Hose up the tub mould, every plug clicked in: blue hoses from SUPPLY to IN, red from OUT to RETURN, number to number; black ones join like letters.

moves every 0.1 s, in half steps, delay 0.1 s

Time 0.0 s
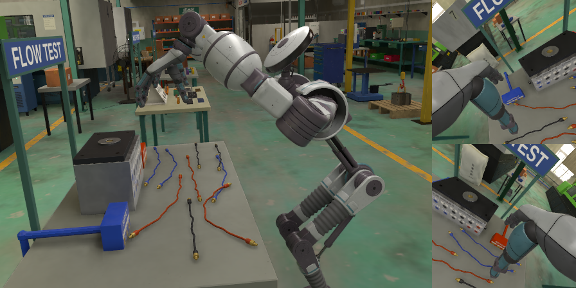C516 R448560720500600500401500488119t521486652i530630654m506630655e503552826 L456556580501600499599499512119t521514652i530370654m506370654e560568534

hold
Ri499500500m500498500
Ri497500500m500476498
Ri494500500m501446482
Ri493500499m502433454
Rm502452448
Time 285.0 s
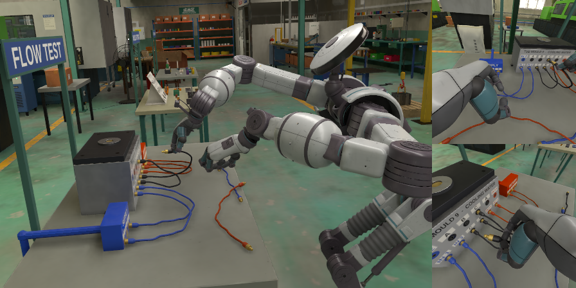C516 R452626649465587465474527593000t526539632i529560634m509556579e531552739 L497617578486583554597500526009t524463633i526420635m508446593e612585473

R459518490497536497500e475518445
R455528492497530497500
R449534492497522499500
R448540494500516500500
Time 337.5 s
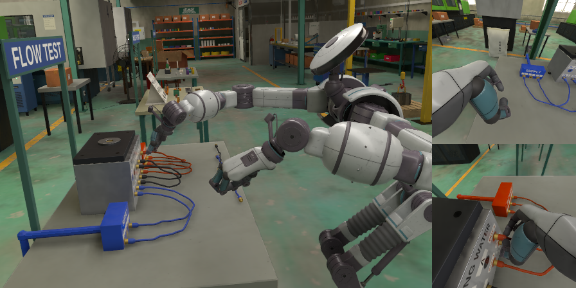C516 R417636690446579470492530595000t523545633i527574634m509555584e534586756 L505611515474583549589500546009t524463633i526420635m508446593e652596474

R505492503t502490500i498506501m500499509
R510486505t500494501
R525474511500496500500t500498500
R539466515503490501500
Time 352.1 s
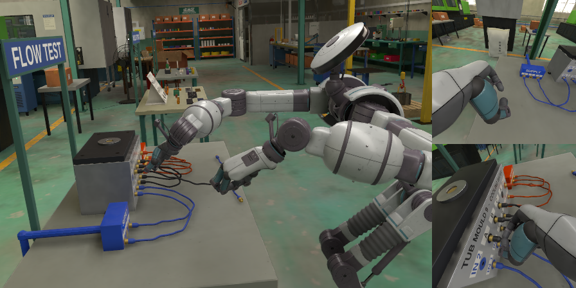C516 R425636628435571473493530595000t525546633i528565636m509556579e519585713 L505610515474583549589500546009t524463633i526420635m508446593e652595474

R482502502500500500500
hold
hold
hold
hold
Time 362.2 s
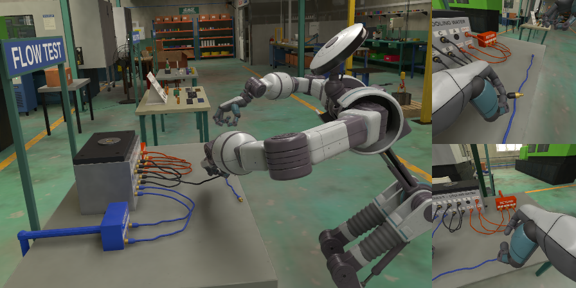C516 R508617729478583449408500539010t524537633i526580635m509554593e637585817 L500651650537583541574500433000t524455633i528435636m509444579e545585506

hold
hold
L498496501499496498500
L494490502499490498500
L491482503497482499500
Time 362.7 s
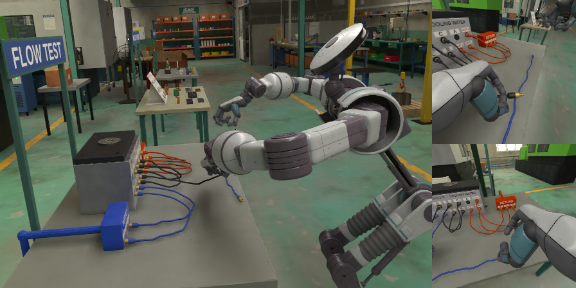C516 R508617729478583449408500539010t524537633i526580635m509554593e637585817 L499651650537583542576500434000t524455633i528435636m509444578e545584506

L487476504495476497500
L485468507494468496500
L484464508494462496500
L480460509494458496500
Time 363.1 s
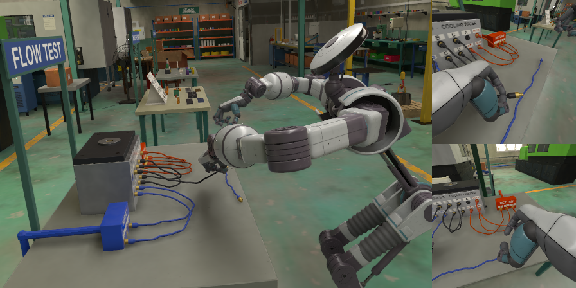C516 R508617729478583449408500539010t524537633i526580635m509554593e637585817 L497646651531583546586496449000t524454633i528435636m509444578e545577507

L480458509494458496500
L480460511496460495500e487478517
L482460510496460495500e484474522
L482460508496460495500e482474523
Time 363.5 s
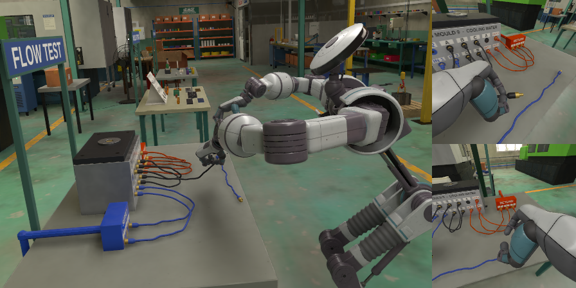C516 R508617729478583449408500539010t524537633i526580635m509554593e637585817 L492637653520584551597491475000t524454633i528435636m509444578e543573510

L482460508496458493500e479476526
L482462510497458492500e477474531
L480460511497460492500e475468538
L480464511497460492500e473468540
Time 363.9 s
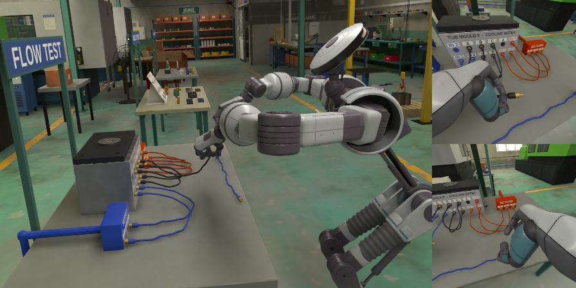C516 R508617729478583449408500539010t524537633i526580635m509554593e637585817 L488629655509584554599486504000t524454633i528435636m509444578e539568516

L478466511497460492500e472470543
L475472513498460494500e470470550
L472480516500460494500
L468490517500460494500
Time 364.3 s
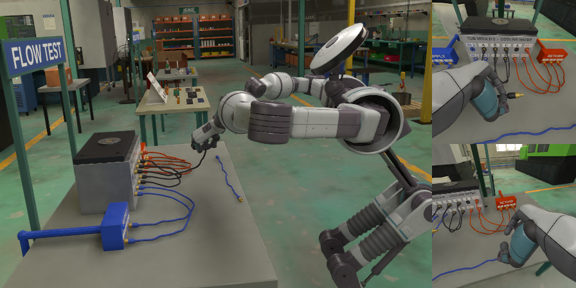C516 R508617729478583449408500539010t524537633i526580635m509554593e637585817 L483623657499584554593481531000t524454633i528435636m509444578e533562525

L462494519500458494500
L460498520500458494500
L461500521502460493500
L461502521502460493500e469488565
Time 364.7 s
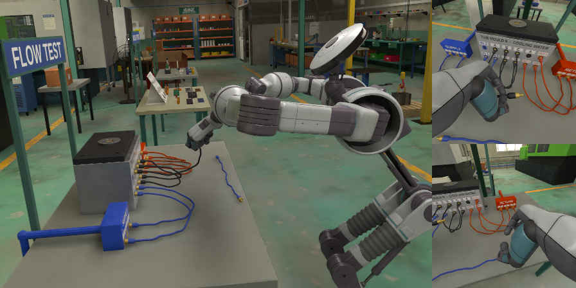C516 R508617729478583449408500539010t524537633i526580635m509554593e637585817 L475622661487584554580476556000t524454633i528435636m509444578e526561536

R500500500 L461500521502460493500e471484566
L460498520503460495500e473488566
L462500519503460495500
L461500521503458497500
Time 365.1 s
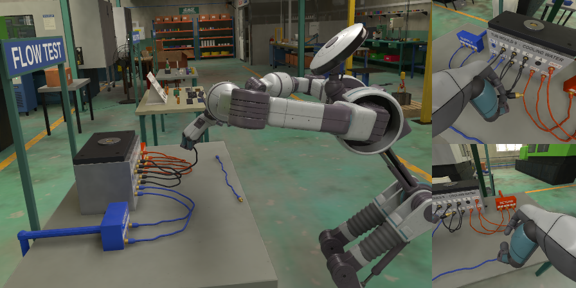C516 R508617729478583449408500539010t524537633i526580635m509554593e637585817 L467622665477583551560471574000t524454633i528435636m509444578e521559549

L461502521503458497500
L461502521505460496500
L461502521504460494500
L461504521505460496500
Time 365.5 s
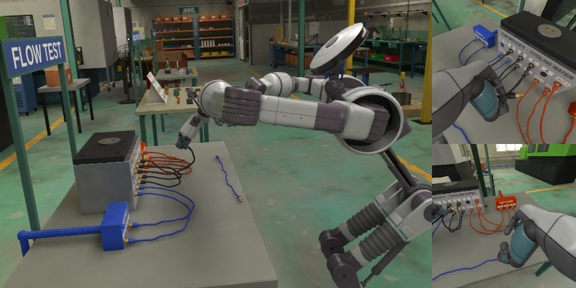C516 R508617729478583449408500539010t524537633i526580635m509554593e637585817 L459622669466582546536467587000t524454633i528435636m509444578e517560562

L461506521506460498500
L463510521506460498500
L463510521506460498500
L463512523506458500500
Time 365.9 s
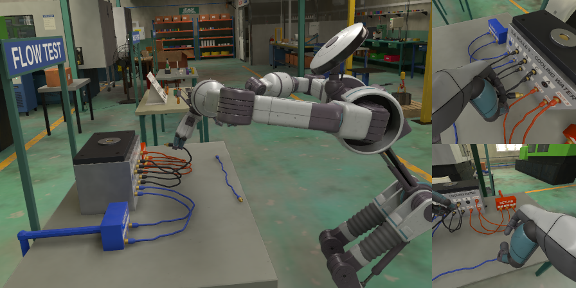C516 R508617729478583449408500539010t524537633i526580635m509554593e637585817 L451624673457582538510463592000t524454633i528435636m509444578e514563575

L461512521506460500500
L458518520506464500500
L454524515506468500500
L451532510504476501500
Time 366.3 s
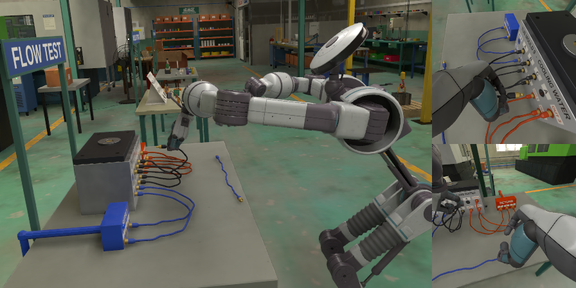C516 R508617729478583449408500539010t524537633i526580635m509554593e637585817 L442627677449581529485458590000t524454633i528435636m509444578e512567587

L447536505502484499500
L449538500502492499500
L457532497
L472520497
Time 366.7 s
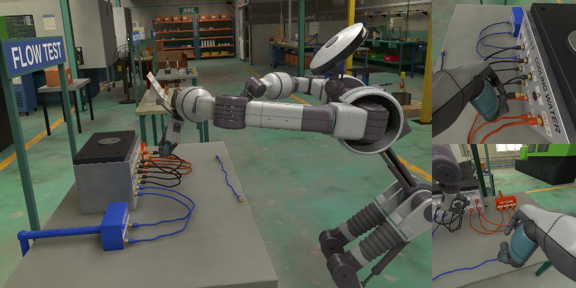C516 R508617729478583449408500539010t524537633i526580635m509554593e637585817 L432634678447581525475457587000t524454633i528435636m509444578e511572594

L485510499
L494502500
hold
hold
